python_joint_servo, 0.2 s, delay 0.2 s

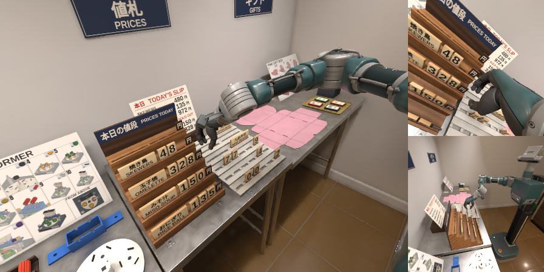R joints 89 34 -93 111 44 -79 82, 572 -19 154, 12 0 -99, 99 1 12, 22, tips 15 28 124, 23 65 126, 7 65 126, -10 40 66, -21 39 59. Torso joints 691. Base. Camera 152 292 519, 68 -49 -54, -63 -77 -9
arm.servo_j([1.554, 0.597, -1.627, 1.943, 0.776, -1.370, 1.434])
arm.gripper.move(0.022)
arm.move_thumb(0.015, 0.028, 0.124)
arm.move_index(0.023, 0.065, 0.126)
arm.move_middle(0.007, 0.065, 0.126)
arm.move_ring(-0.010, 0.040, 0.066)
arm.move_little(-0.021, 0.039, 0.059)
torso.move(0.691)
base.move(0.000, 0.000, 0.000)

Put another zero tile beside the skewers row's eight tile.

arm.servo_j([1.448, 0.802, -1.731, 2.171, 0.580, -1.339, 1.546])
arm.move_middle(0.007, 0.066, 0.126)
arm.move_ring(-0.010, 0.040, 0.065)
torso.move(0.692)
